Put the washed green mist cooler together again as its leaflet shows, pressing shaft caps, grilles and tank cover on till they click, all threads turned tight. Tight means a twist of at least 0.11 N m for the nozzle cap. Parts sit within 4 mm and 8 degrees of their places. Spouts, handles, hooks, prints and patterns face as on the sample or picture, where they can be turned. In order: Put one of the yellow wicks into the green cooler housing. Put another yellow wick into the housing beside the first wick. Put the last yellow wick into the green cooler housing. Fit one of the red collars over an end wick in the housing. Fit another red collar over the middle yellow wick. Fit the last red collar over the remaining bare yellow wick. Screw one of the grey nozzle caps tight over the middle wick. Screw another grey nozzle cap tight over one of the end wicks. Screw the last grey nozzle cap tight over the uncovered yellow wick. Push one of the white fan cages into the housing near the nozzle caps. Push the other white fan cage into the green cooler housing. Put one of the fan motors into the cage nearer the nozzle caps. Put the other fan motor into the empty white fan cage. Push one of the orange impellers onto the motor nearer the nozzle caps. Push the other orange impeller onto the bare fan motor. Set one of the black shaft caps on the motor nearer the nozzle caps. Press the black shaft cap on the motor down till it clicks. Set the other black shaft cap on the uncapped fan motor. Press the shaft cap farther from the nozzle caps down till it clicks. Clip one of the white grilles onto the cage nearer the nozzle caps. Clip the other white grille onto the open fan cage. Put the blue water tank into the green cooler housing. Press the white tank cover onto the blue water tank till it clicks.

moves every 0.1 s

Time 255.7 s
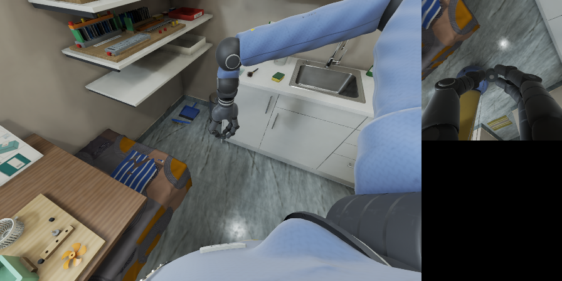C550 R514640378500600500593500538017t500477676i515514678m485518678e615520373 E482550

B466546574
B465546574
B467544570
B470540564
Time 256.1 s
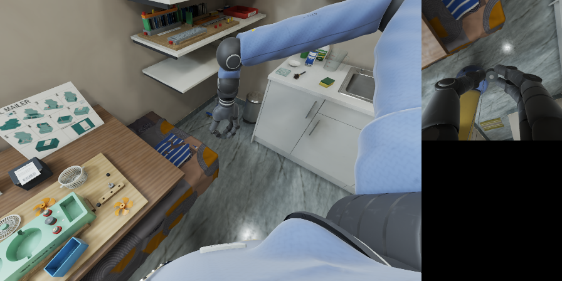C550 R515640379500600500593500538017t500477676i515514678m485518678e617520373 E482550

B474535556
B480528545
B486520533
B492511518
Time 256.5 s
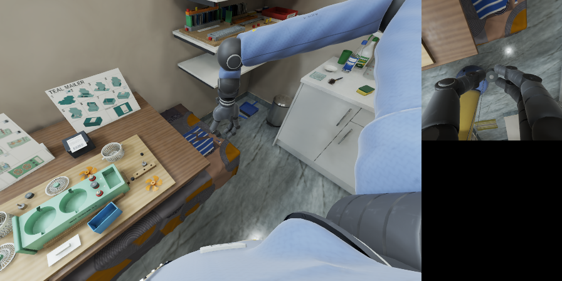C549 R515640380500600500593499538017t500477676i515514678m485518678e618520374 E482550

B497506509
B500509512
B500519524
B499530537
